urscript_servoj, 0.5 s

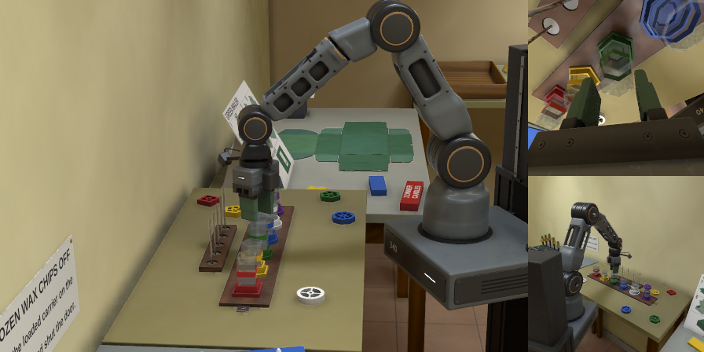R joints 14 21 110 0 49 40, 472 -101 111, 0 0 -100, -81 -59 0, 44. Torso joints 496. Base. Camera 955 1569 758, -27 -91 -31, -95 30 -3
servoj([0.2395, 0.3615, 1.9160, -0.0001, 0.8636, 0.6997])
rq_move(137)
set_torso([0.496])
set_base([0.000, 0.000, 0.0000])

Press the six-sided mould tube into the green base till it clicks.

servoj([0.2394, 0.3959, 1.9302, -0.0001, 0.8149, 0.6998])
rq_move(113)
